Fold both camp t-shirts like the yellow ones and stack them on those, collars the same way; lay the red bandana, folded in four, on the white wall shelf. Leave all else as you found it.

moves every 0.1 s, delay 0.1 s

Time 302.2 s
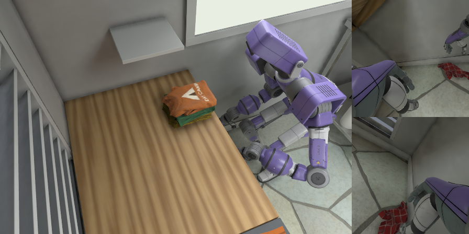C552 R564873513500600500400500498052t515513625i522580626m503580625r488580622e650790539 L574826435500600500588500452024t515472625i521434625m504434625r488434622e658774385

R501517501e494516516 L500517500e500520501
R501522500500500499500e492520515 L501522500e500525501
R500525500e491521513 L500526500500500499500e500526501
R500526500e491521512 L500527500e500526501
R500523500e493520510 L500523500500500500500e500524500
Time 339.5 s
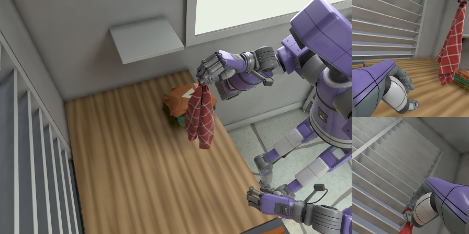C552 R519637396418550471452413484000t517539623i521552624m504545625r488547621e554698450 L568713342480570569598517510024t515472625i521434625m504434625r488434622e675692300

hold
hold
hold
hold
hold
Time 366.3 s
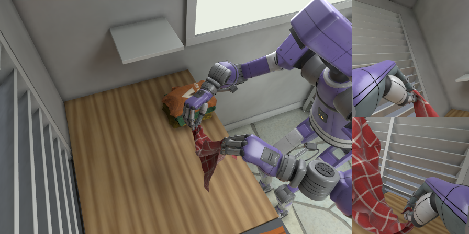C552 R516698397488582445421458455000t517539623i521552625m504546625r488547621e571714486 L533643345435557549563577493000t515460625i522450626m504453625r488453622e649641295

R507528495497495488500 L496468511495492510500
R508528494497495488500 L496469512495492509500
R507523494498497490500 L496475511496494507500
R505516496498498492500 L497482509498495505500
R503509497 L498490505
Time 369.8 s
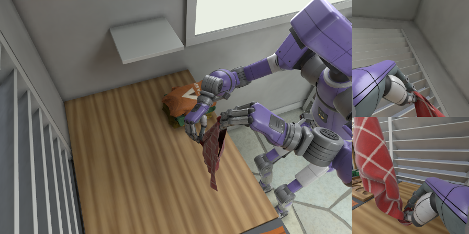C552 R521713394511579440417474450000t517539623i521552625m504546625r488547621e576718487 L530626351420549534550586494000t515460625i522450626m504453625r488453622e646631299

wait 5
R500500501499500498500t500510496i499494497m500499498r500503501
R500500502497499496500t499498500i500505500m500511501r499513502
R500500503497499495500t498484501i500518501m500522501r499523501
R501499503497500495500t498479502i500521501m500526502r500524500
R501500502497500495500t499483501m500517499r501514499
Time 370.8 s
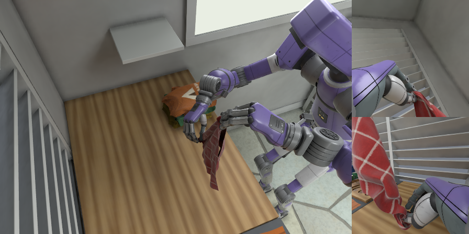C552 R521713395516576437416477450017t515531624i521564625m504562626r487564623e576718487 L530626351420549534550586494000t515460625i522450626m504453625r488453622e646631299

R501500502496499496500m500509499r501507499
R501500502496499496500
R501500503496500495500
R501500503493500492500
R502501504491500491500
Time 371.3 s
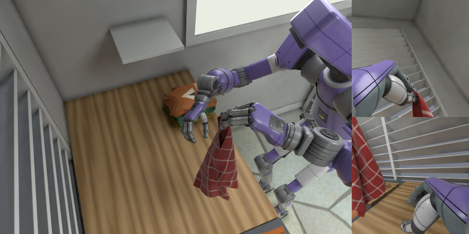C552 R522712396524569432415481451041t515519624i521575626m504575625r488575622e578719488 L530626351420549534550586494000t515460625i522450626m504453625r488453622e646631299

R502501504491500490500
R503501504491500490500
R503501504491501491500
R502501504491501491500
R502501503492501492500
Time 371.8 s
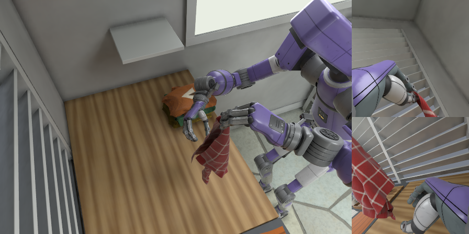C552 R524712398534551421412488455041t515519624i521575626m504575625r488575622e582722489 L530626351420549534550586494000t515460625i522450626m504453625r488453622e646631299

R502501502494501495500
R501501501497500497500
hold
hold
hold
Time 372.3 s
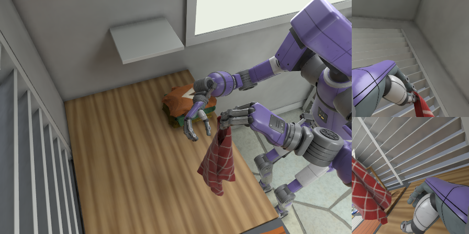C552 R524712398537542417411491456041t515519624i521575626m504575625r488575622e585724488 L530626351420549534550586494000t515460625i522450626m504453625r488453622e646631299

hold
hold
hold
hold
hold
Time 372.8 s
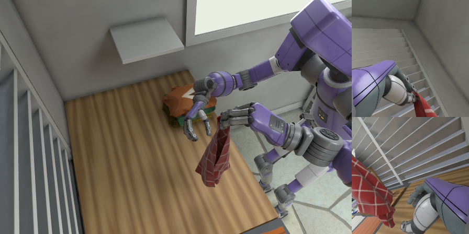C552 R524712398537542417411491456041t515519624i521575626m504575625r488575622e585724488 L530626351420549534550586494000t515460625i522450626m504453625r488453622e646631299

hold
hold
hold
hold
hold
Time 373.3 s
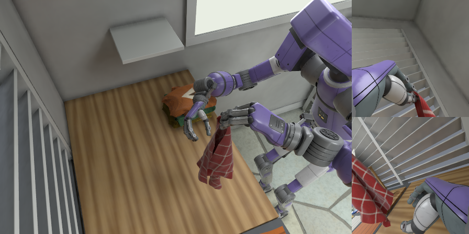C552 R524712398537542417411491456041t515519624i521575626m504575625r488575622e585724488 L530626351420549534550586494000t515460625i522450626m504453625r488453622e646631299

hold
hold
hold
hold
hold
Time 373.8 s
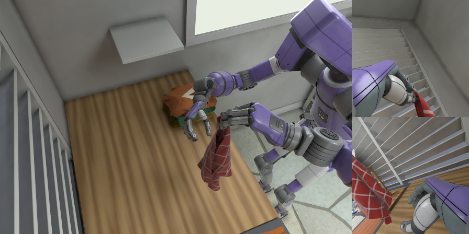C552 R524712398537542417411491456041t515519624i521575626m504575625r488575622e585724488 L530626351420549534550586494000t515460625i522450626m504453625r488453622e646631299

hold
hold
hold
hold
hold
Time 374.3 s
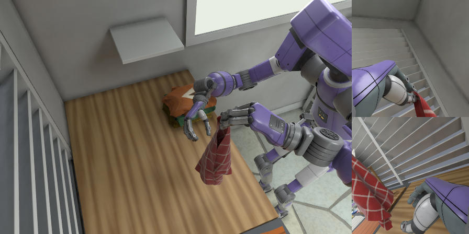C552 R524712398537542417411491456041t515519624i521575626m504575625r488575622e585724488 L530626351420549534550586494000t515460625i522450626m504453625r488453622e646631299

hold
hold
hold
hold
hold
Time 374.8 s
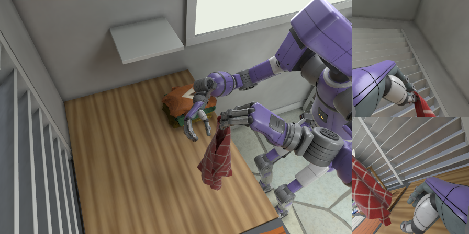C552 R524712398537542417411491456041t515519624i521575626m504575625r488575622e585724488 L530626351420549534550586494000t515460625i522450626m504453625r488453622e646631299

hold
hold
hold
hold
hold
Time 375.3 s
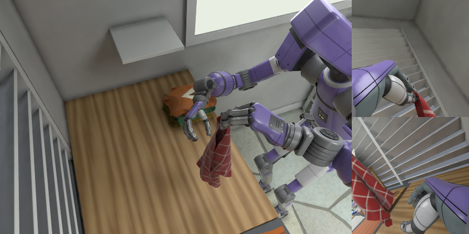C552 R524712398537542417411491456041t515519624i521575626m504575625r488575622e585724488 L530626351420549534550586494000t515460625i522450626m504453625r488453622e646631299

hold
hold
hold
hold
hold
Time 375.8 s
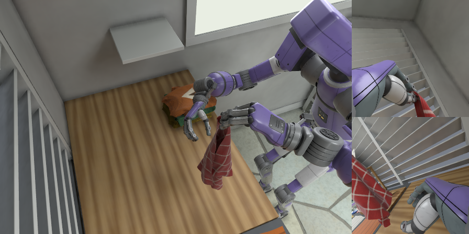C552 R524712398537542417411491456041t515519624i521575626m504575625r488575622e585724488 L530626351420549534550586494000t515460625i522450626m504453625r488453622e646631299

hold
hold
hold
hold
hold
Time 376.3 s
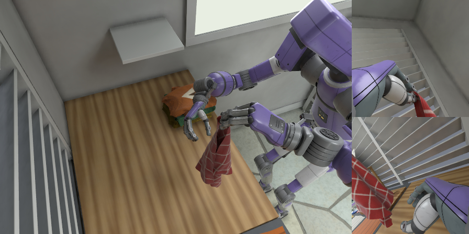C552 R524712398537542417411491456041t515519624i521575626m504575625r488575622e585724488 L530626351420549534550586494000t515460625i522450626m504453625r488453622e646631299

hold
hold
hold
hold
hold
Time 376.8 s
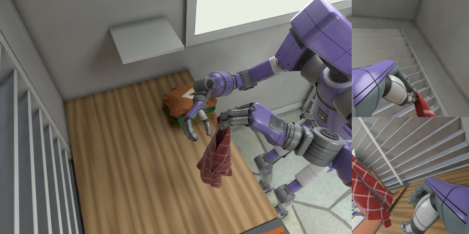C552 R524712398537542417411491456041t515519624i521575626m504575625r488575622e585724488 L530626351420549534550586494000t515460625i522450626m504453625r488453622e646631299

hold
hold
hold
hold
hold
hold
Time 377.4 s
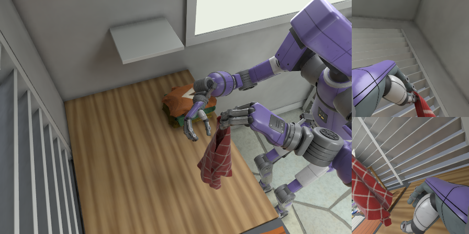C552 R524712398537542417411491456041t515519624i521575626m504575625r488575622e585724488 L530626351420549534550586494000t515460625i522450626m504453625r488453622e646631299

hold
hold
hold
hold
hold
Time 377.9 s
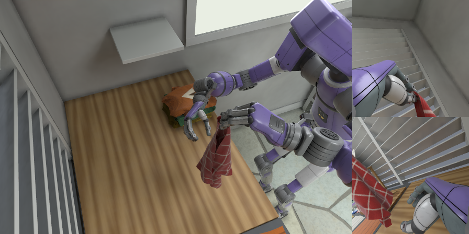C552 R524712398537542417411491456041t515519624i521575626m504575625r488575622e585724488 L530626351420549534550586494000t515460625i522450626m504453625r488453622e646631299

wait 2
Re497496507
Re492485521
Re488476529
R500500500e487472528
Re487471526
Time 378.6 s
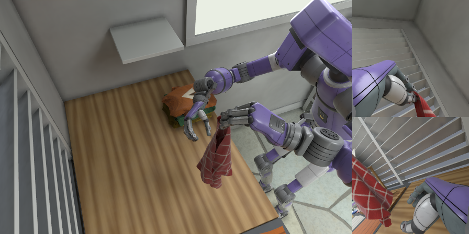C552 R524712398537542417411491456041t515519624i521575626m504575625r488575622e582718496 L530626351420549534550587494000t515460625i522450626m504453625r488453622e646631299

Re488472521
Re488472518
Re488471516
Re489473512
Re490475510
